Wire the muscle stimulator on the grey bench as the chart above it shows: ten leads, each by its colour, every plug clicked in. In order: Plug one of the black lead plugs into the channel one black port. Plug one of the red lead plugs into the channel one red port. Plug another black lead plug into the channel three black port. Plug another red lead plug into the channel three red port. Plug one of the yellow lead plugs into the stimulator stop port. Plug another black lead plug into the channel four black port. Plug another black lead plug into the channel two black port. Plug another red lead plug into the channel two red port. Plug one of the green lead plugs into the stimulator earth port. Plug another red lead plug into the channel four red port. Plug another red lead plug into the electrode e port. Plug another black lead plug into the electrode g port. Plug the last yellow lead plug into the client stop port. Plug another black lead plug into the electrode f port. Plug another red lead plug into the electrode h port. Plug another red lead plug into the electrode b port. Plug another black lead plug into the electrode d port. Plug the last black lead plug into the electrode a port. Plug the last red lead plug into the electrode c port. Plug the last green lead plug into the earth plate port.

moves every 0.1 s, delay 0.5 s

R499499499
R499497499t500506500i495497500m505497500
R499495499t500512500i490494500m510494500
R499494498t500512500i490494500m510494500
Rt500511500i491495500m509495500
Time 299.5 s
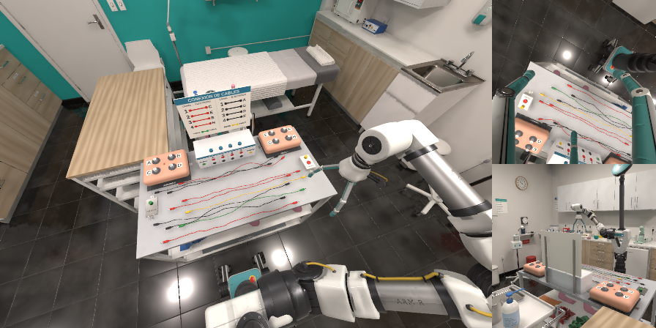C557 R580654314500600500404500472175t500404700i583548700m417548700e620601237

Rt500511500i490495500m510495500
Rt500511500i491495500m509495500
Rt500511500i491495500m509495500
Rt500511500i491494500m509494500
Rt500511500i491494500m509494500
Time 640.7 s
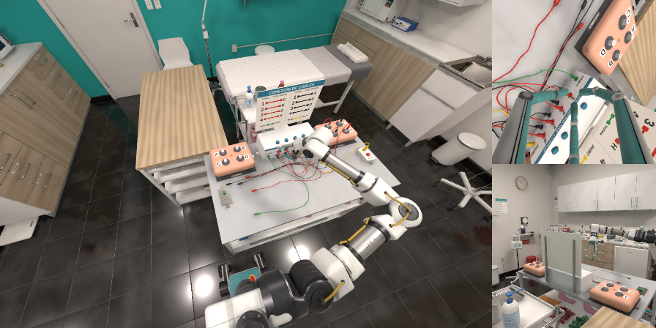C557 R550699394467586538473453584026t500480699i516510699m483510699e624646290

R487511485482517506500
R487512484482517506500
R487512484481517506500
R487511485481517507500
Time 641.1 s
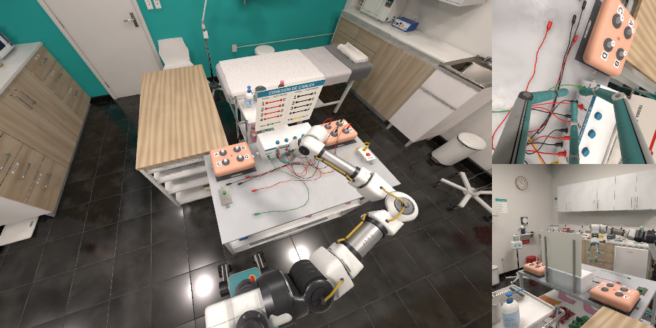C557 R546703388466591525493471595026t500480699i516510699m483510699e621643294

R488511486481516507500
R488513485482516507500
R488513485482517506500
R488514485481517506500
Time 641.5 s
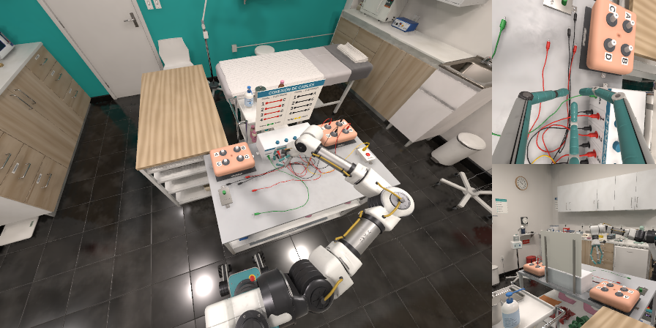C557 R541708383463592513514492599026t500480699i516510699m483510699e618642297

R488514485481517506500e496502504
R489514485481517507500
R489514485482517507500
R490514485482517507500
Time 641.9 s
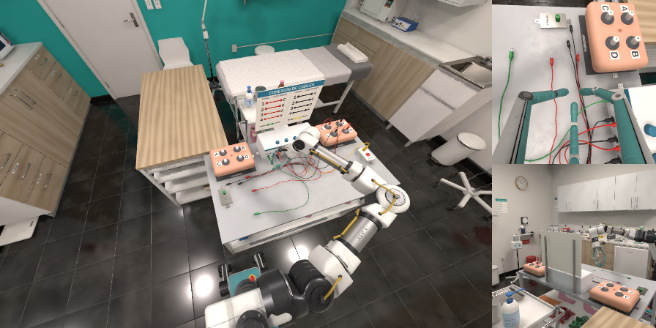C557 R537712378457590501532515594026t500480699i516510699m483510699e617643299

R490515486482517507500
R490516486481517506500
R490517486481517506500
R490517486481517506500
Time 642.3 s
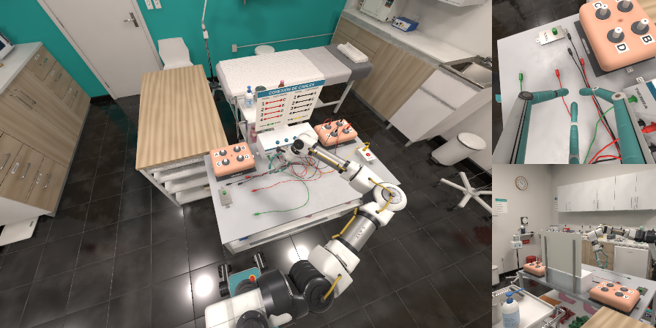C557 R533717372450586491547536580026t500480699i516510699m483510699e616643300

R491518486482517507500
R491519486482517507500
R491520486483516506500
R491522486485514505500
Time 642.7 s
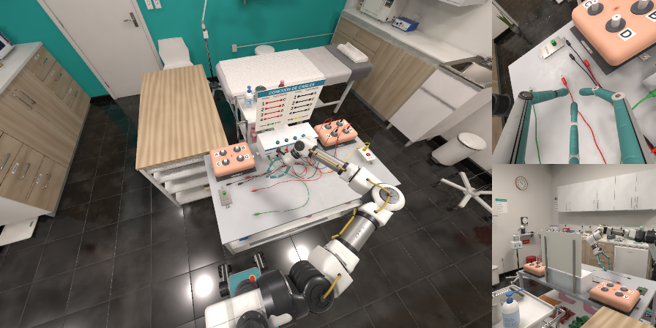C557 R529722367441579484558555560026t500480699i516510699m483510699e616646300

R491523486488511504500
R492521488492507503500
R494516491496504502500
R496509494498502501500
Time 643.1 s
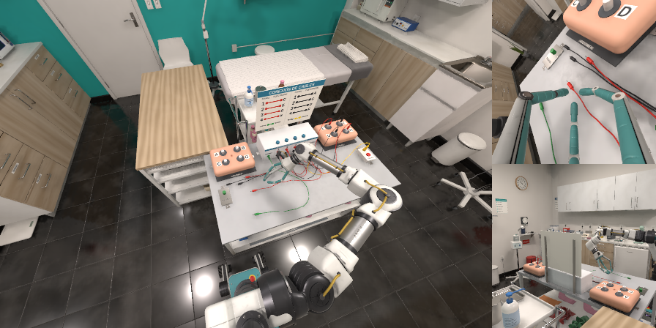C557 R526728363432571480562570535026t500480699i516510699m483510699e618650300

hold
hold
hold
hold
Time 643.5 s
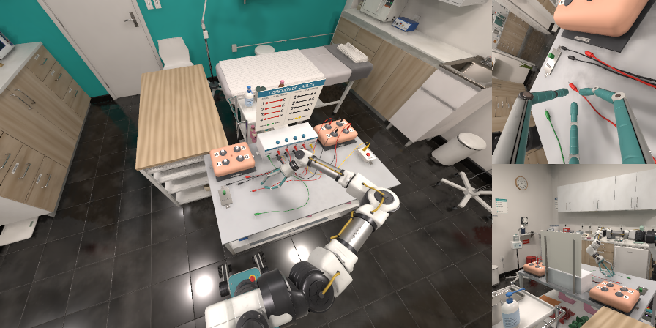C557 R523735359427565479562576518026t500480699i516510699m483510699e618653299

Rt500495500i496498500m504498500
hold
Rt500495500i496498500m504497500
Rt500497500i498498500
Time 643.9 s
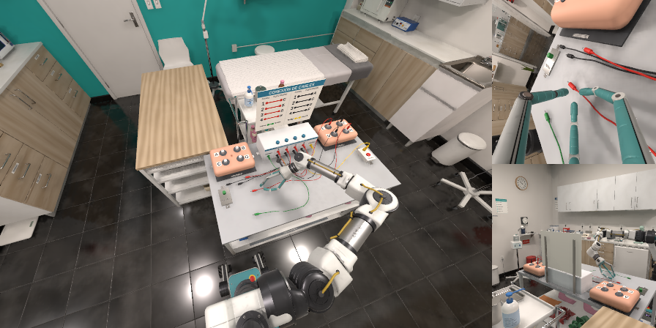C557 R522737358426564480562577517026t500480699i516510699m483510699e618654299

Ri499499500
hold
hold
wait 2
R495501497
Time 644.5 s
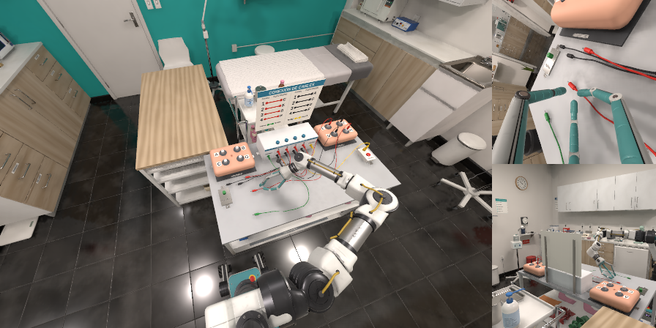C557 R522737358426564480562577517023t500473700i512507699m488507699e618654299

R489504496
R482508494
R477510493501499500500e493509509
R477512493e492512510
R480512494e494511507
R486511495
R492510497
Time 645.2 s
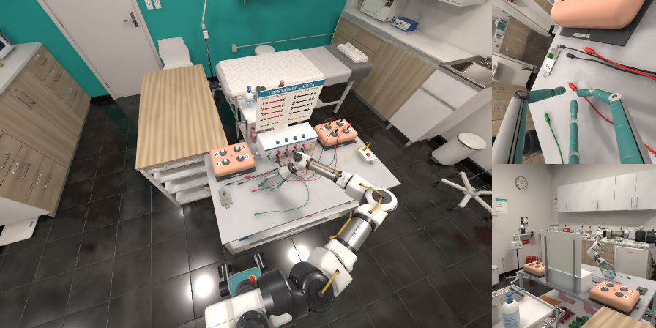C557 R519738358426564479562577517023t500473700i512507699m488507699e617654301

R496508498
R498506499
hold
R499501498m501501500
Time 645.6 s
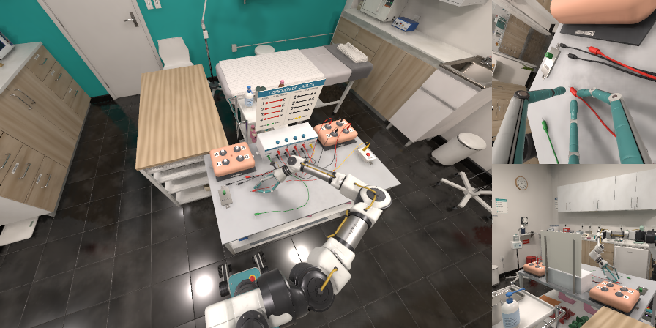C557 R513743356426564479562577518023t500473700i512507699m488507699e615657303

Ri500502501m501502501
Ri500503501m501504501
Ri500504501m502505501
Ri500505501m501506501
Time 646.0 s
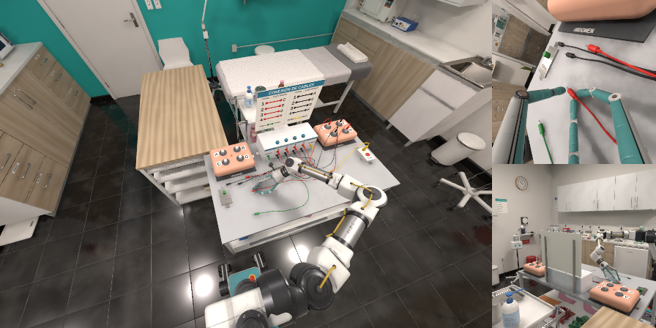C557 R512745357426564479562577518022t500473700i511506699m488505699e614658304

Ri500506501m500506501
hold
hold
R499500499
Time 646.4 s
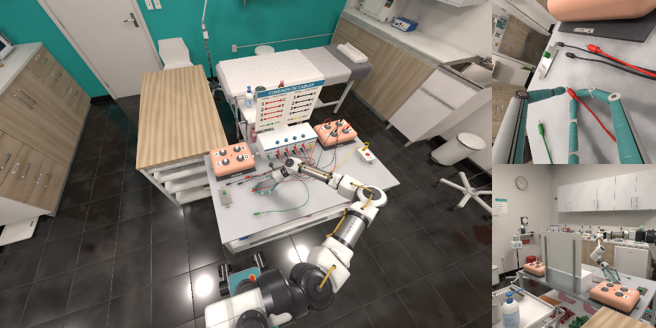C557 R512745357426564479561577518022t500473700i511505699m489505699e614659305

R499499498
hold
hold
R500500499
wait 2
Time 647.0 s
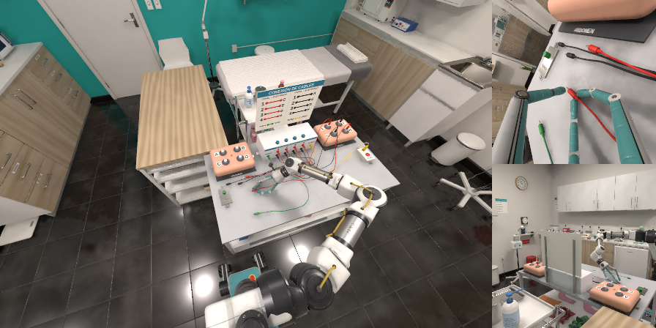C557 R512745357426564479561577518022t500473700i511507699m489507700e614658305

Ri498497501m503497501
Ri498496501m502496501
Ri499496501
Ri497496500m504496500
Ri495497499m506497499
Ri493499498m505499498
Ri491501497m505502498
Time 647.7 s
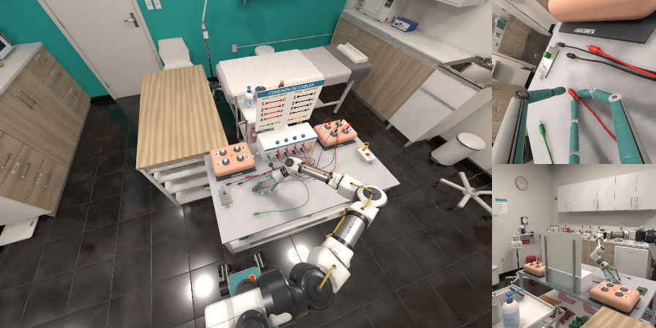C557 R512745357426564479561577518021t500473700i510506700m490506700e615658304

Ri491501497m505504498
Ri491501497m507503498
Ri491500497m509501497
Rm510500497
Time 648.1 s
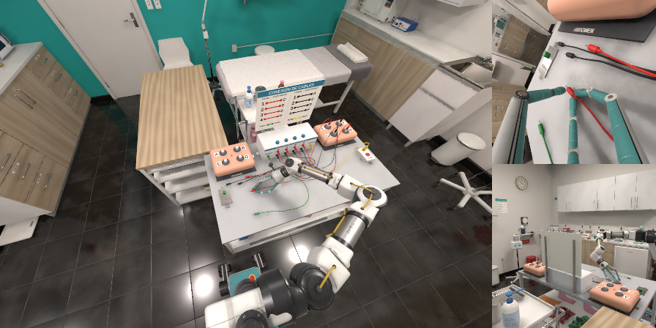C557 R512745356426564479562577518017t500473700i509502701m492502701e615658304

hold
hold
R499497498
R499494499500500499500
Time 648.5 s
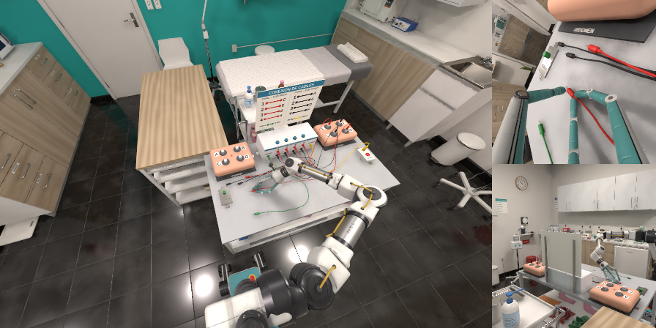C557 R512745356426564479562577518017t500473700i507504700m491505701e615658304

R497486501
R495477505502499497500
R492468509505497494500
R489462512508495491500
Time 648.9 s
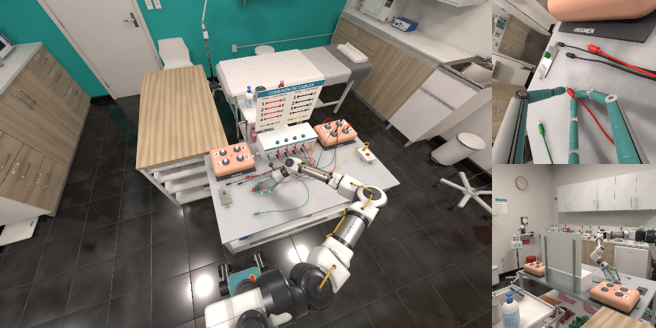C557 R512745356426564479562577518017t500473700i507504700m491505700e615658304

R488465512508494490500
R490473509507495490500e489480509
R494484506505497493500
hold
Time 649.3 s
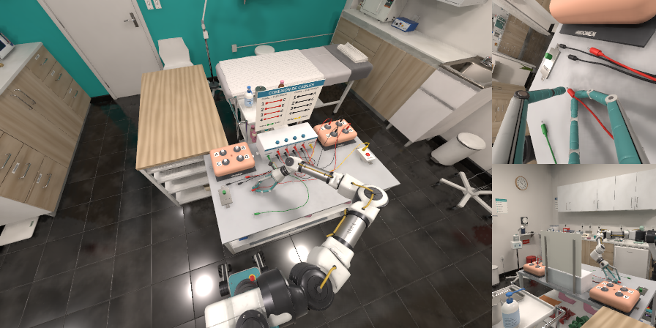C557 R511741357427566480563575519017t500473700i507504700m492506700e614656304

hold
hold
hold
R497494501502499498500
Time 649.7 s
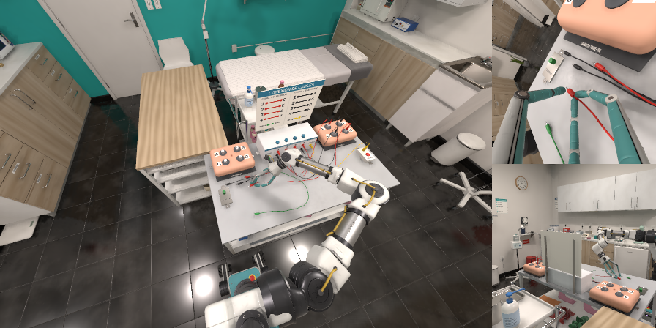C557 R509731361436575481569566529017t500473700i507504700m492506700e611649307

R495490504504498496500
R491481509507496492500
R488475513510494488500
R484469518513492484500
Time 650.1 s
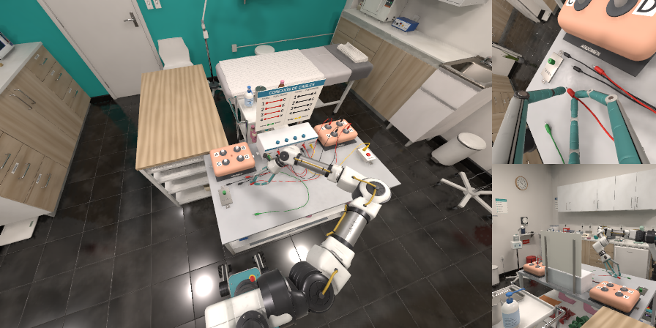C557 R509730361438576482570565530017t500473700i507504700m492506700e611648307

R482467520514491482500e466467518
R481467523515491482500e462465518
R481468524515491481500
R481469524515491481500
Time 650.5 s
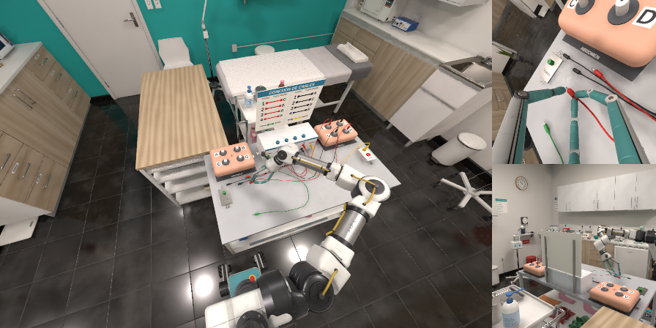C557 R507725364444581485573557537017t500473700i507504700m492506700e607644309

R480471525515491481500
R479473527516490482500
R479474528516490482500
R478476528516490481500
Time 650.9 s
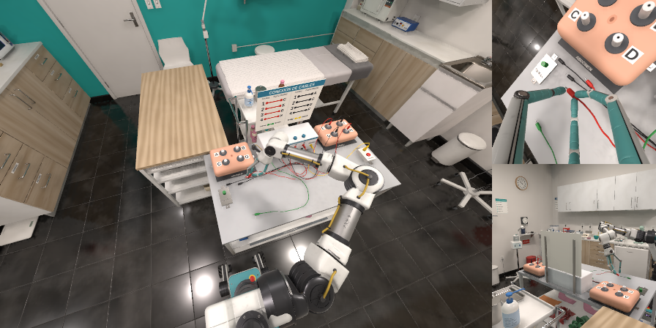C557 R503716372463593494578535552017t500473700i507504700m492506700e596633314

R478478529516491481500e448479509
R478481530516491481500e446482508
R478484530516491481500e448486506
R478487531516490482500e448492507
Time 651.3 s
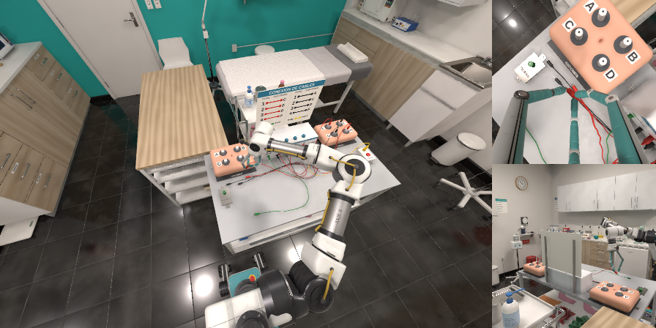C557 R498708382483598507576509565017t500473700i507504700m492506700e581624319

R478490532515490482500
R479495533515491482500
R479500533516491481500e453513509
R480506533516491482500e458521511
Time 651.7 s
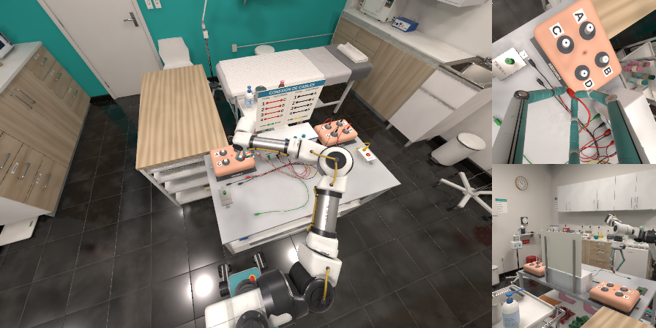C557 R492702394502597524567481571017t500473700i507504700m492506700e564617322

R481512533515491483500e461528512
R483518532512492486500e467535513
R485522528510494489500e473537513
R489520521
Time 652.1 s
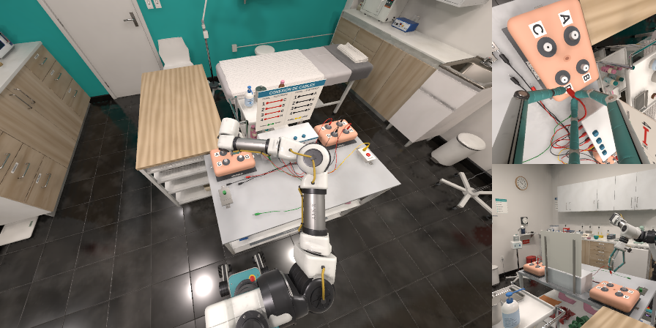C557 R487700406518590540553457573017t500473700i507504700m492506700e548617324

R493515514
R496508507502499499500
hold
hold
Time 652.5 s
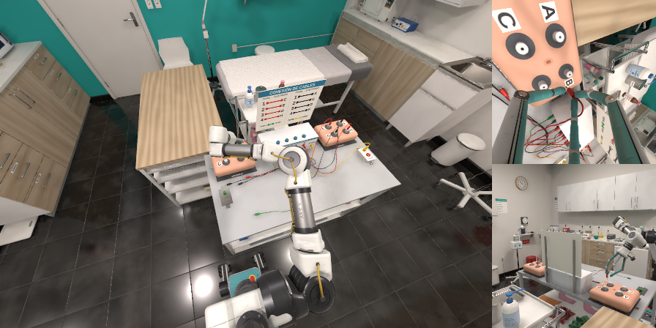C557 R482704418528579554538439570017t500473700i507504700m492506700e537627327

hold
hold
R499499498500500501500
R498500498499500503500
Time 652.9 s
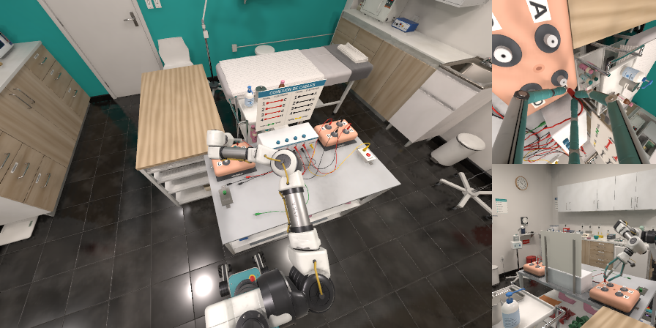C557 R481708422530577557535436568017t500473700i507504700m492506700e533632329

R497500497498500504500
R496502497497500504500
R497503498
R498504499
R500504499
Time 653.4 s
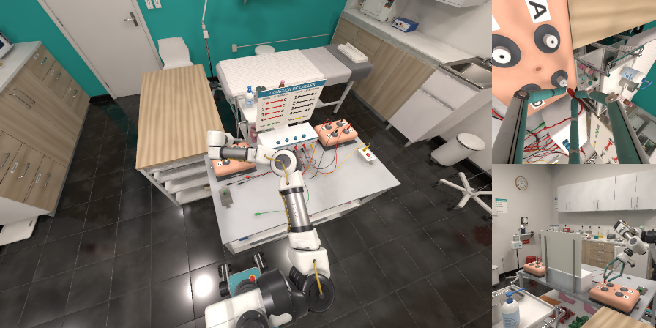C557 R480709422529577557536436568017t500473700i507504700m492506700e534632329

R501504500
R502504501
R502503501
R502504500
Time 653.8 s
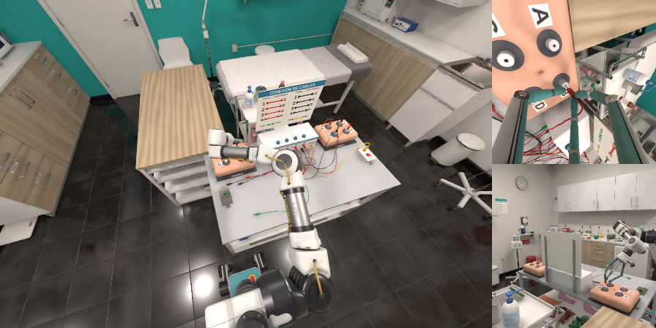C557 R480710422526580555538439570017t500473700i507504700m492506700e535633329

R500504499
R499504498
R498505498
hold
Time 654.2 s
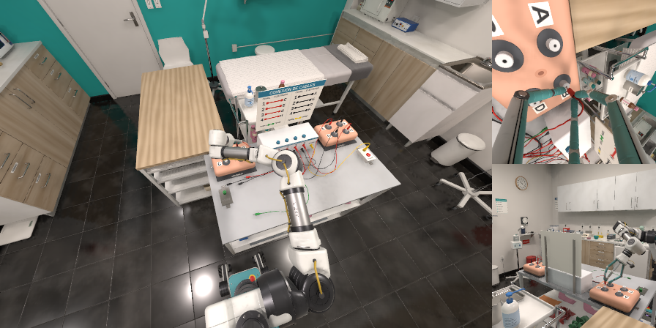C557 R480712422526580555538440570017t500473700i507504700m492506700e535634329

hold
hold
hold
R500503498
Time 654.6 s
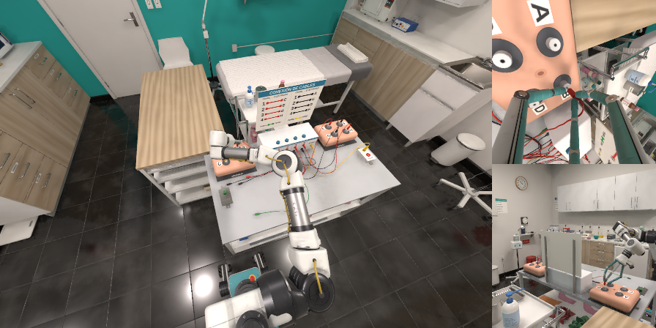C557 R480713422526579555538439570018t500473700i507506700m492507701e535635330

R499505498
R499507497
R499509497
R498509496
R498511496i495497498
R498512496m505496498e497505501
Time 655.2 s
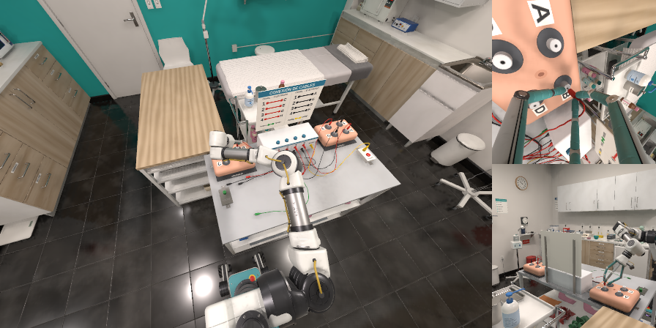C557 R480714423526579555538439570019t500473700i507507700m492508701e535635330

R498513496i494495498
R498513496i493493498m504493499
R499514496
hold
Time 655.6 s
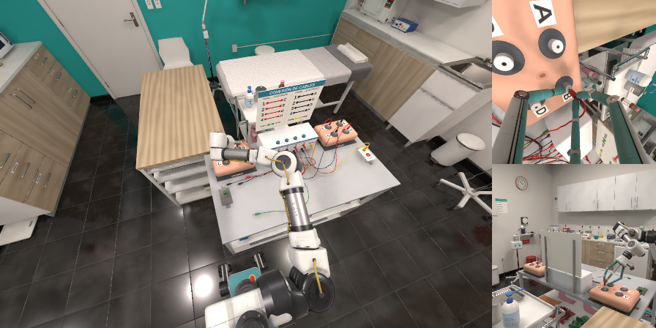C557 R480715422526579555538439570021t500473700i507509700m492510701e535636331

hold
hold
R500508499i495493499m504493499
R500507499i498498500m501498500
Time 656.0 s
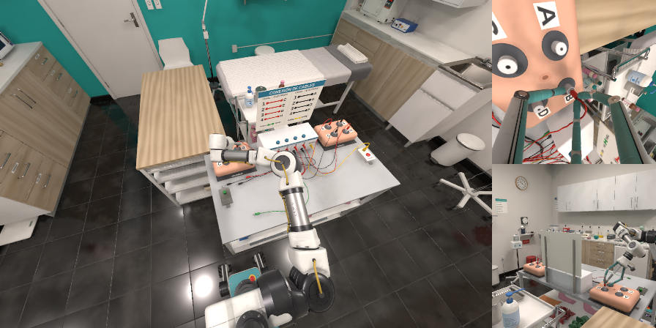C557 R479717422526579556538438569024t500473700i507511700m491512701e534636331

R501503500i501500500m499500500
R501499501t500499500i501500500m499500500
R502494501t500501500
R501489500t500502500
R498484495499501501500t500504500i500499500
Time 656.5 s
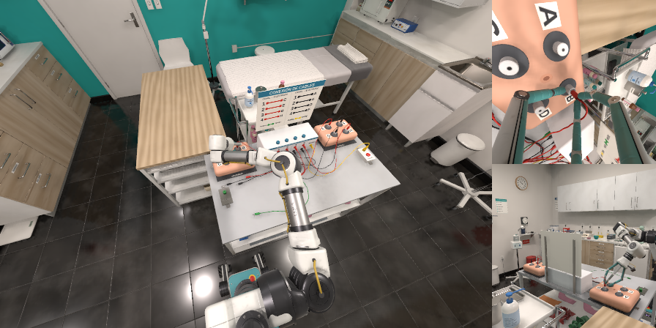C557 R479717422526579556538438569025t500473700i507512700m491513701e534636331

R495479489498501502500t500504500
R493476480495503505500t500504500i501499500m499499500e504486496
R493475474492504509500t500504500i507500499m494499499
R494476470488506513500i508499499m493498499
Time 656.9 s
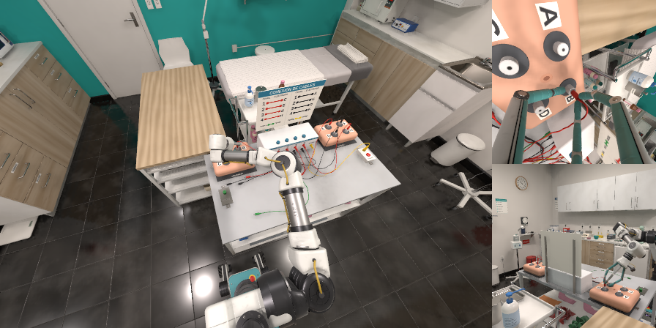C557 R480717421526579555538439570027t500474700i509513700m490514701e535636330

R497478468485507515500t500501500m495498499
R501482467483508516500i503499500m498498499
R505485467483508517500i501499500e531494498
R509488467483508518500i500499500m500499500
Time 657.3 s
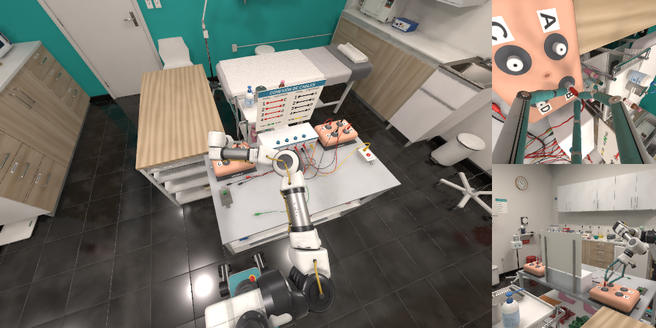C557 R478711417524582552541443571023t500479700i509512700m489514701e537631329

R512492467483508518500
R515496468483508518500
R518500469483508517500
R520504471482508517500
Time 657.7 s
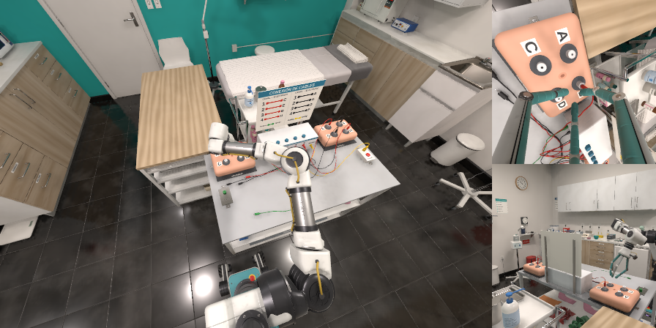C557 R477706407513592536555463575027t500481700i517511700m484511699e545628329

R521508472482508517500
R522513474482508517500e544521495
R522517476483508518500e545523493
R522520478483508518500
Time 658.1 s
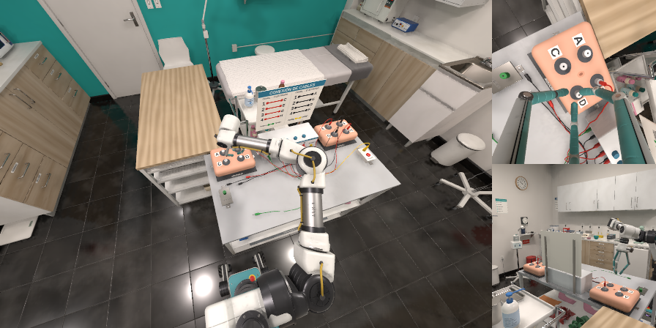C557 R480703395496598518566489574026t500481700i517510700m483510700e560628327

R522524480483508518500
R521526483483508517500
R520528485483508517500
R519530487483508517500
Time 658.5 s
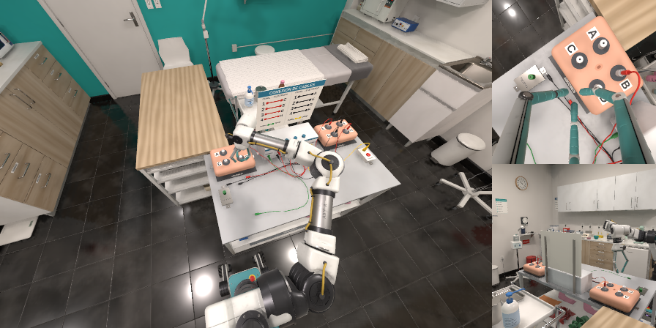C557 R485707385478597500572517567026t500481700i517510700m484510700e575634326

R518533489483508518500
R517535491484508517500
R515536493485508516500
R512536494488506513500e508531497
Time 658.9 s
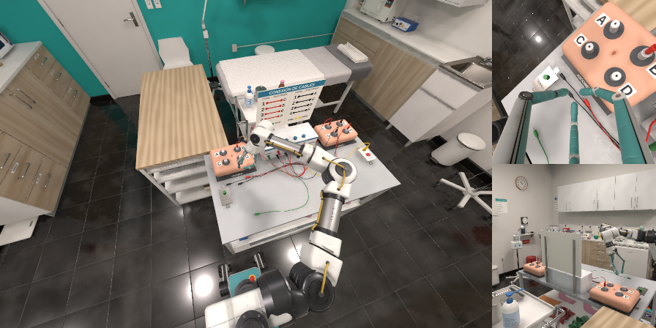C557 R491714378458590485572543555026t500481700i517510700m484510700e587644323

R510535495490505510500e504526498
R507528496494503506500
R505520497496502504500
R503511497
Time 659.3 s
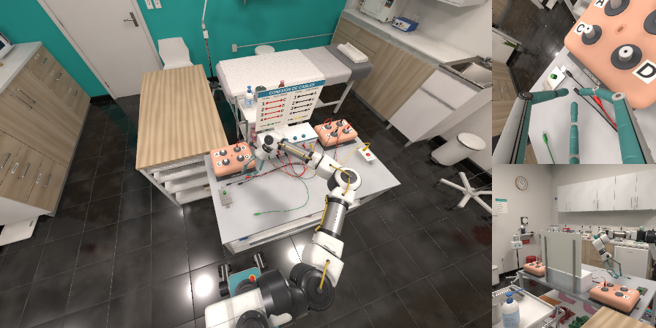C557 R496725374440576474566565538026t500481700i517510700m484510700e595656320

R501505498
hold
hold
hold
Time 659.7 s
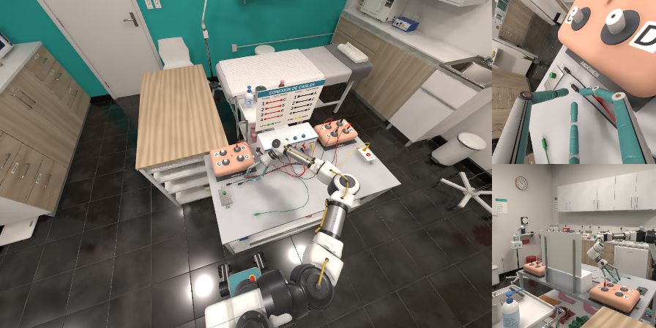C557 R498735372431565469559576527026t500481700i517510700m484510700e596663319

Rt500495500i496498500m504497500
hold
Rt500495500i496497500m504497500
Rt500497500
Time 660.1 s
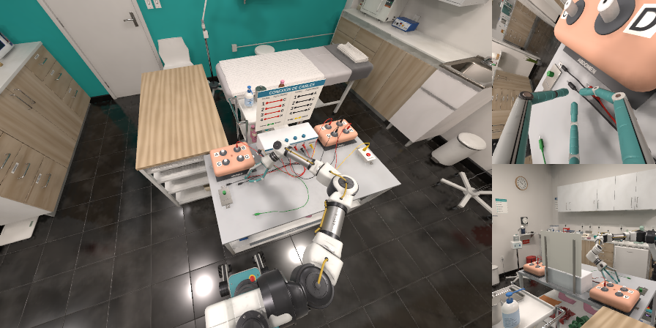C557 R499737372430564469559577526026t500481700i517510700m484510700e596664319

hold
hold
Ri499500500
hold
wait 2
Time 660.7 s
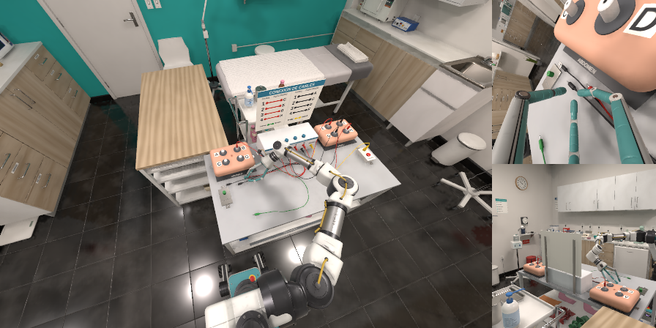C557 R499737372430564469559577526023t500474700i511507699m488507700e596664319

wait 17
R495500497
R490502495
R483506491
R478509489
R478510489
R481511491
R487511494
R493510496
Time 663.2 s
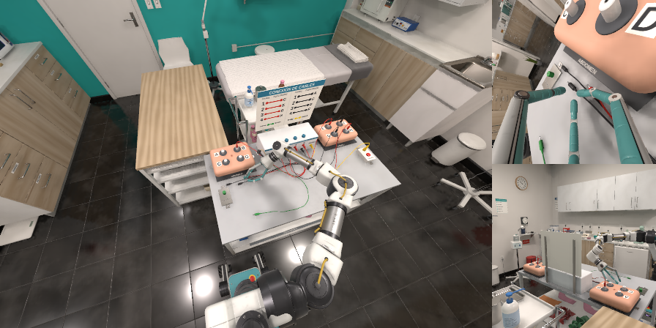C557 R497738371430564469559577526023t500474700i511507699m488507700e595664319

R496507497
R498505498
R498503498
hold
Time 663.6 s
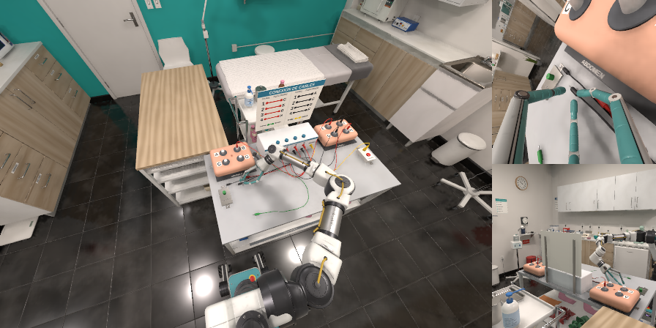C557 R491741369430564469559577526023t500474700i511507699m488507700e593666321

hold
Rm501500500
Ri501500500
Rm501501500
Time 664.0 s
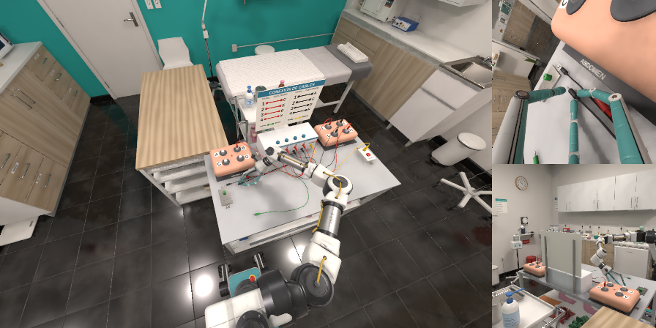C557 R489744368430564469559577526023t500474700i511507699m488507700e593667321

Ri502501501
Ri501501501m501502500
Ri497499501m504499500
Rm504500501
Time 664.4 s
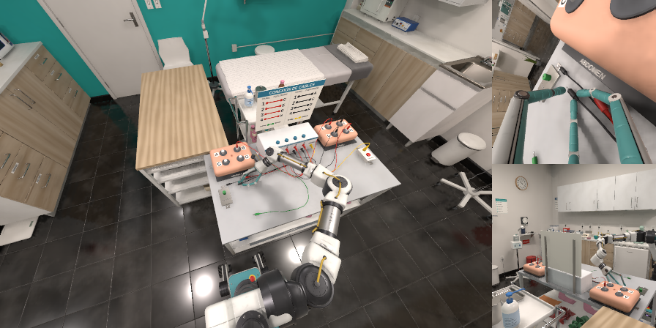C557 R489744368430564469559577526022t500474700i511506699m489506700e593667321

Ri496500501m503499501
Ri495500500m503498501
Ri494500500m504498500
Ri492499498m506497499
